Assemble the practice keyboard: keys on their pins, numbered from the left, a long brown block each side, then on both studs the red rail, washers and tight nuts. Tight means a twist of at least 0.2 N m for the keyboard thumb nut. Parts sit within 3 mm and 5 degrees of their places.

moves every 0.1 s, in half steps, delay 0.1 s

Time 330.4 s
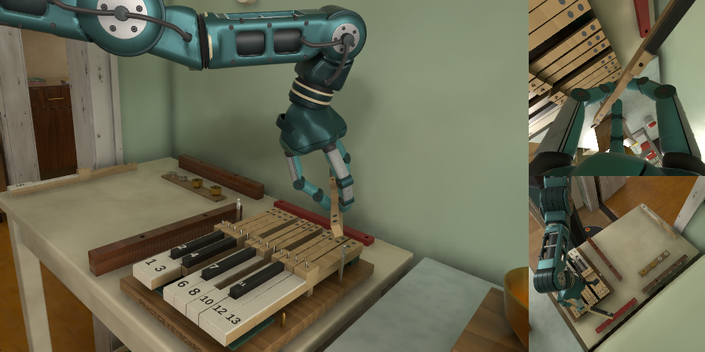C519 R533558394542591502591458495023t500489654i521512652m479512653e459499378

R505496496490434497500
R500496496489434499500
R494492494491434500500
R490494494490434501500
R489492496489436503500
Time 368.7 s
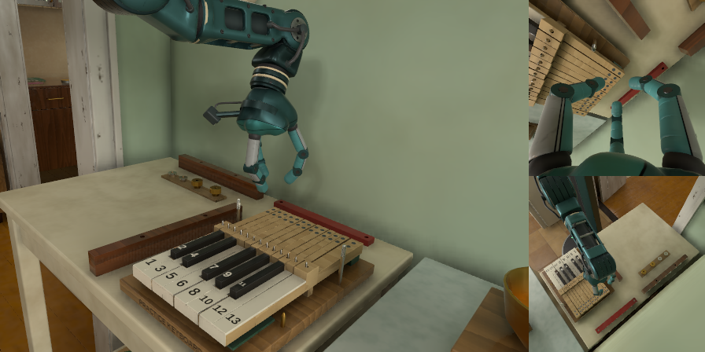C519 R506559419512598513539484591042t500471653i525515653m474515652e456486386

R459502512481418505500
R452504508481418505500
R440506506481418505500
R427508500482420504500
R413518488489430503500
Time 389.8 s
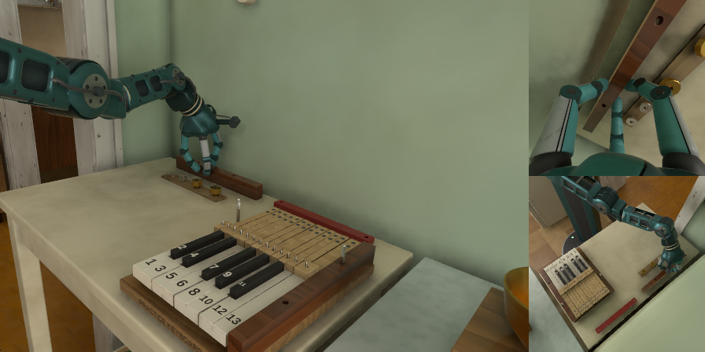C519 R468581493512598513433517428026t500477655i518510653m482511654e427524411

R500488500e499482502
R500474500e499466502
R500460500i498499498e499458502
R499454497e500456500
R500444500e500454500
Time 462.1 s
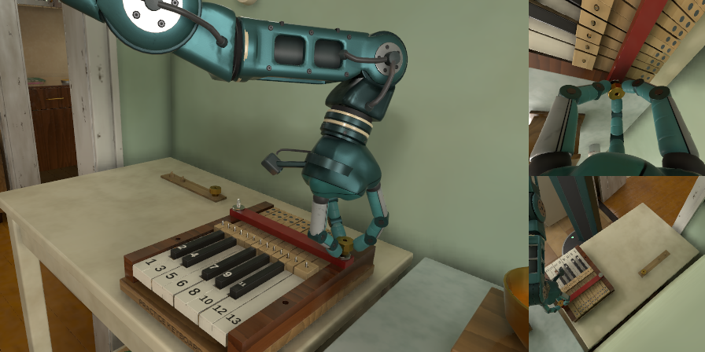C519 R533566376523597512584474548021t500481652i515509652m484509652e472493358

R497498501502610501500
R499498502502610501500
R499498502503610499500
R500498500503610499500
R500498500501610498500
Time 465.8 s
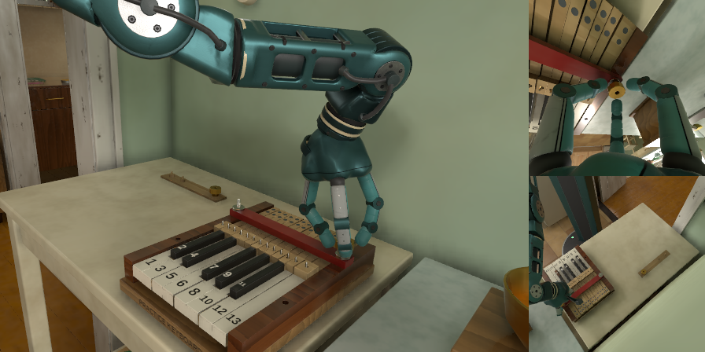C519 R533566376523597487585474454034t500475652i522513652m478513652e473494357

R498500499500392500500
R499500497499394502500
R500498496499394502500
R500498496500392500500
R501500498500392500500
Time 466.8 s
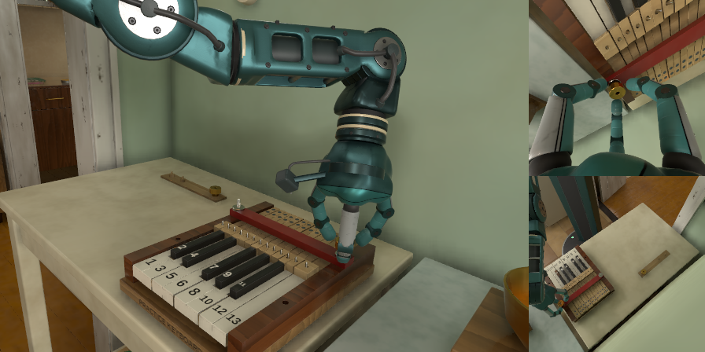C519 R533566376501596526503474596034t500475652i522513652m478513652e471496358

R502502501498392499500
R503500502500392500500
R503500504500392500500
R503500504500392500500
R501500503501394498500
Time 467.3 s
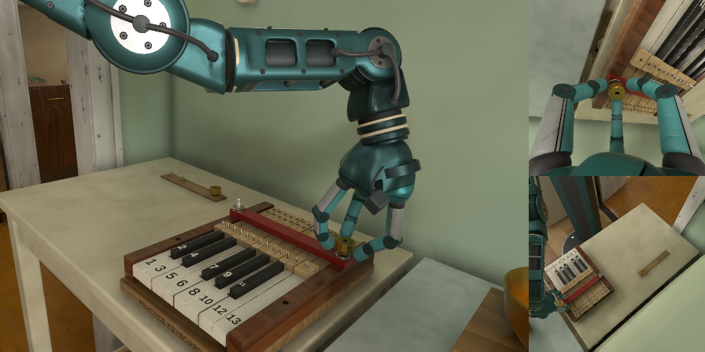C519 R533566376478596514419474553034t500475652i522513652m478513652e469499357

R502500501501400498500
R502500501501416498500
R500500500500440500500
R500500500500470500500
hold
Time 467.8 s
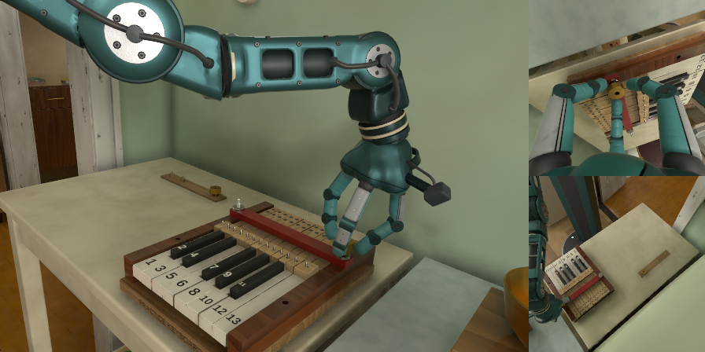C519 R534566376474597498404474492034t500475652i522513652m478513652e469501357

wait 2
Rt500503500i497498500m503498500
Ri496498500
Rt500504500
Rt500504500i496498500m503498500
Ri496498500m503498500
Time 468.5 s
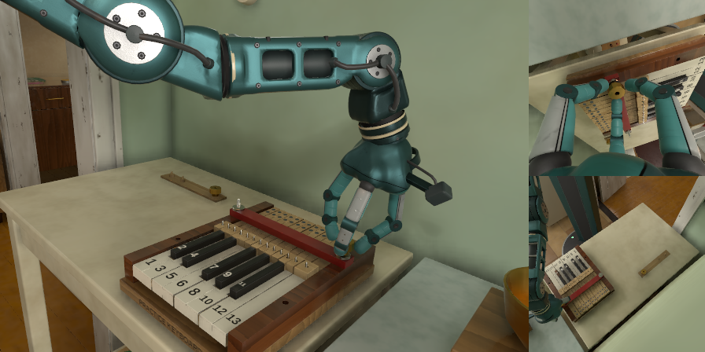C519 R534566376474597498404474492027t500478652i519511652m481511652e469501356

Rt500499500i496498500m503498500
Rt500498500i499500500m501499500
Rt500504498i495497497m505497497
Rt500510496i489493493m511494494
Rt500514494i484490490m516491491
R501500498500510500500t500513495i484491491
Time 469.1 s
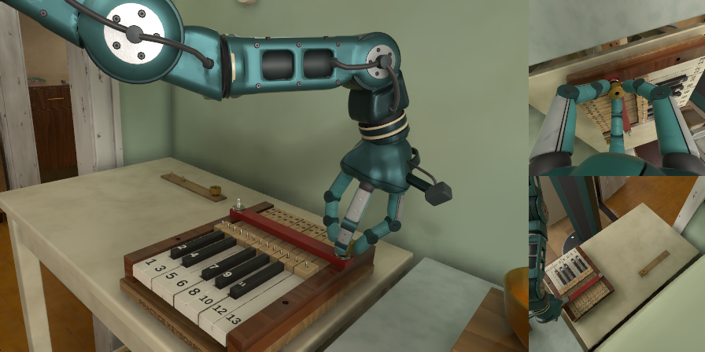C519 R534566376474597498404474492021t500480651i516509652m484509651e468501356

R499498497500536500500
R497498496500564500500t500511496
R497500496500588500500
R496500495500602500500
R496498495499608502500
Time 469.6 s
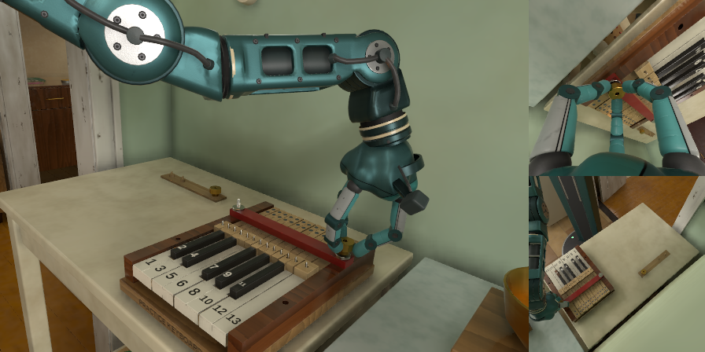C519 R534566376477597512413474542021t500480652i515509651m484509651e468501357

R496500495499610502500
R495500497499610502500
R495498497500610500500
R497498498500608500500t500511495i485492492
R496500500499608502500
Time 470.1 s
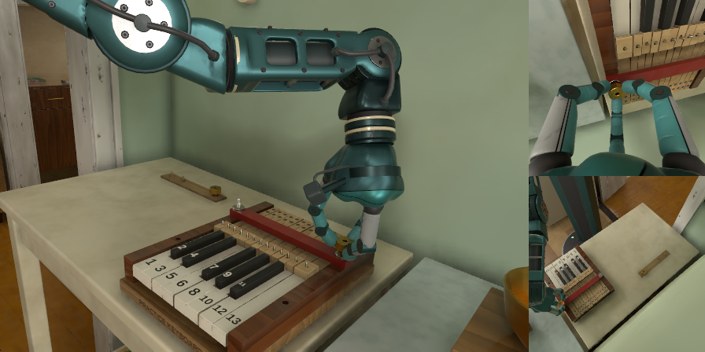C519 R533566376499597526492474596021t500481652i515509651m483510652e470499358

R496500500501608503500
R496498500502608501500
R497498501502610501500i485493492m516492492
R497498501500610500500i484493492m516492492
R497500501500610500500i484493492m516492492
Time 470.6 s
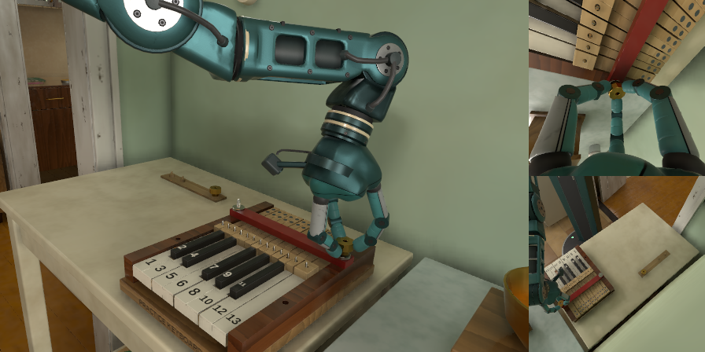C519 R533566376523597512584474548021t500481651i516509652m484509652e473493358

R499500502502610501500i484493492m516492492
R499500502503610499500i484493492m516492492
R499500502503610499500i484493492m516493492
R502500501503608499500i483493491m515493492
R502500501503610499500i483493491m515493492
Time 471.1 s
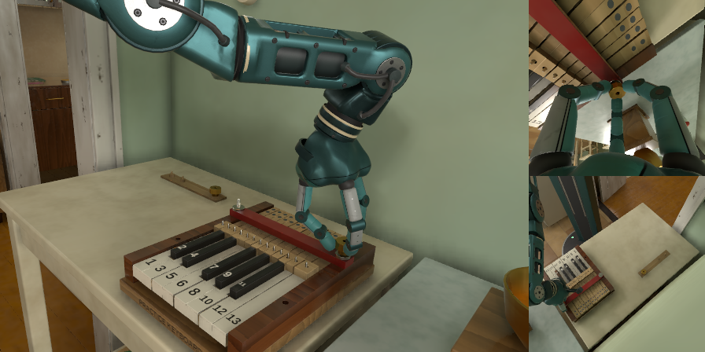C519 R533566376522597487585474453021t500481651i516509652m484509652e473494357

R502500501501610498500i483493491m515493492
R503500499501610498500i483493491m515494492
R503500499501610498500i483493491m515494492
R504500497501610498500i483493491m515494492
R504500497501612498500i483493491m515494492
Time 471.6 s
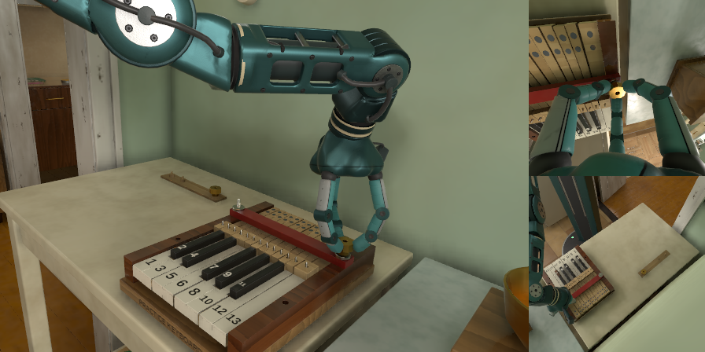C519 R533566377500596474504474404021t500480652i516509652m485509651e471498356

R504500497501612498500i483493491m515494492
R503500495499610497500t500512495i483493492m515494493
R503500495499602497500i483493492m515495493
R502500497499586497500i483493492m515495493
R500500496499562497500i483493492m515494492
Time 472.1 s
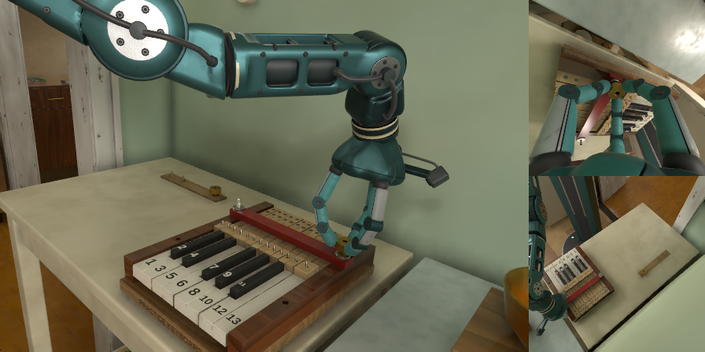C519 R534566376479596484427474437021t500480652i516509652m484509652e469500356

R499500497499532497500i484494492m516494492
Ri484494492m516494492
Ri484494492m516494492
Ri484494492m516494492
Rt500507497i490496495m510497495
Rt500501499i498499499m502499499
R498500499498494499500t500499500i501500500m499500500
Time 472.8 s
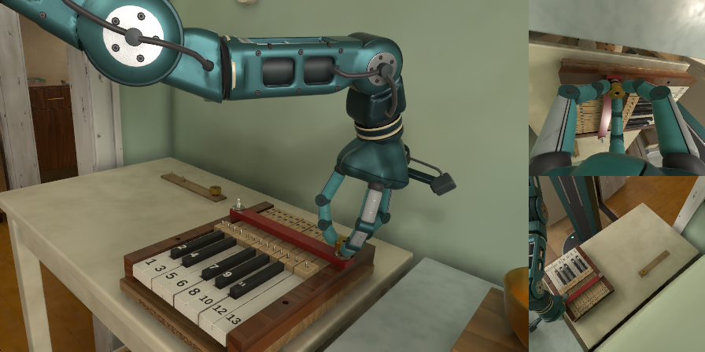C519 R534566376477597488415475453021t500480652i516509652m484509652e468502356

R498500499498488499500t500499500i501501500m499501500
R498500499500476500500t500498500i502501500m498501500
R500500500500456500500t500498500i502501500m498501500
R500500500500434500500t500497500i503502500m497502500
R499500502500412500500i502501500m498501500
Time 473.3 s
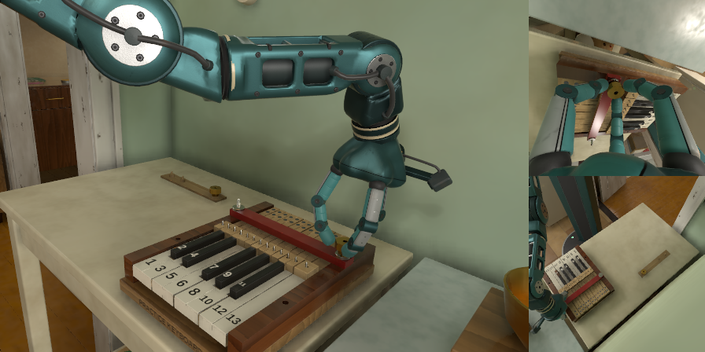C519 R533566376481597482430474433028t500476652i518511652m482511652e469501356

R498500503500398500500t500499500i503502500m497502500
R496498503500392500500
R497498501502392501500
R498500499502392501500
R497500496502392501500
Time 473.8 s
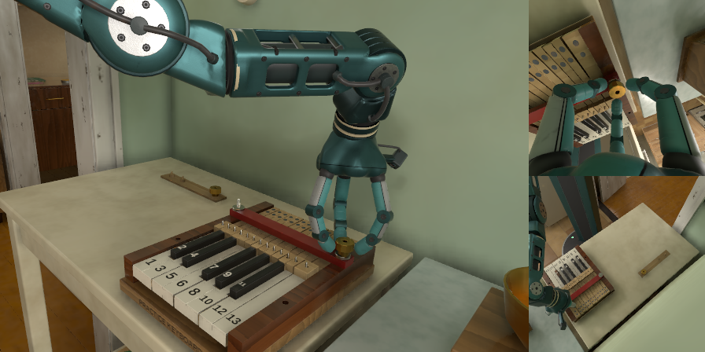C519 R533566376504597474515474405034t500474652i522512652m478513652e471498356

R497500498500392500500
R498498499500392500500
R497498498500392500500
R497498496500392500500
R499500497499392502500
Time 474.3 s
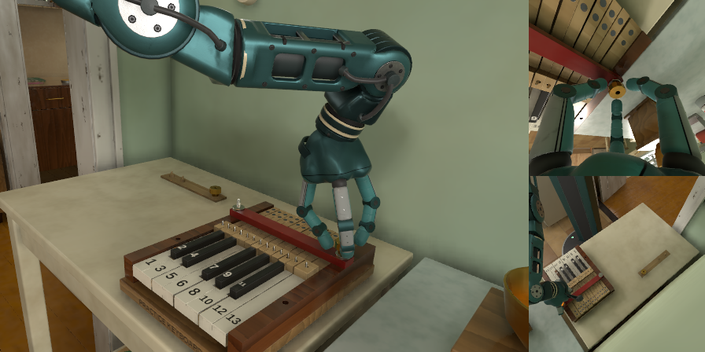C519 R533566376524596490589474463034t500474652i522513652m478513652e472495357

R499500497499394502500
R499500497500394500500
R501500498500392500500
R501500498498392499500
R501500498498392499500
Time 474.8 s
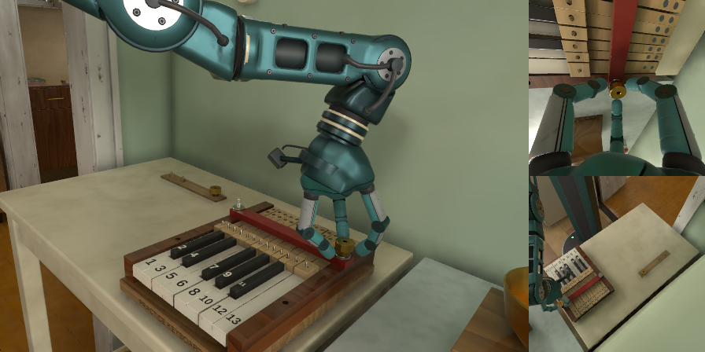C519 R533566376521597515578474557034t500474652i522513652m478513652e472494358

R503500499500392500500
R504498500500392500500
R503500499498392499500
R503500499498394499500
R502500501500394500500
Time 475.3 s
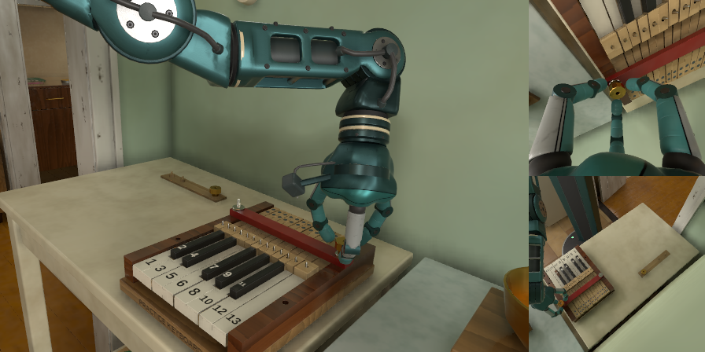C519 R533566376498597526492474596034t500474652i522513652m478513652e470498358

R503500502500392500500
R503502504500392500500
R503500504500394500500
R501500503501392498500
R501500503501400498500
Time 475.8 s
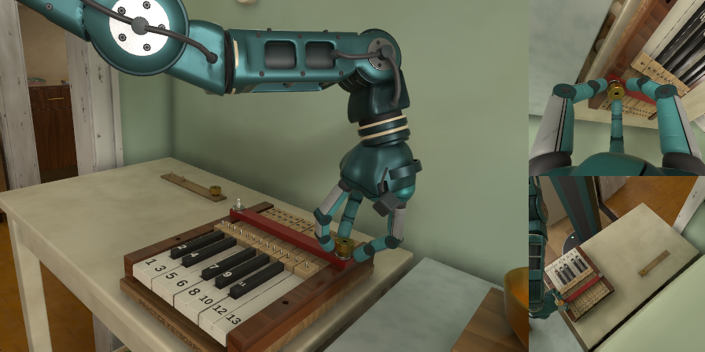C519 R533566376476596512414473544034t500474652i522513652m478513652e469500357

R502500501501416498500
R502500501501440498500
R501500498500470500500
R499500497500492500500
R500500500
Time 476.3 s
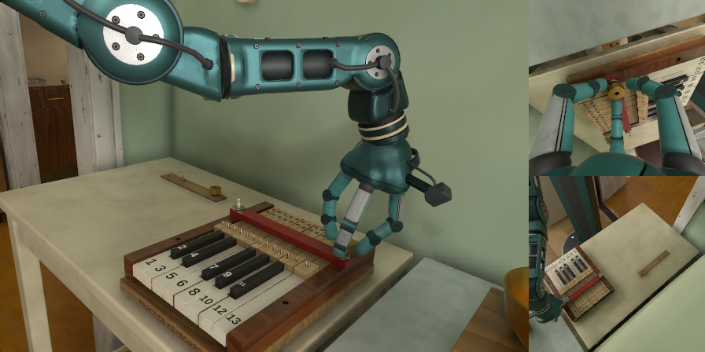C519 R534566376474597498404474491034t500474652i522513652m478513652e468501356

hold
hold
Rt500504500i496498500m503498500
hold
Rt500504500i496498500m503498500
Rt500504500i496497500m504498500
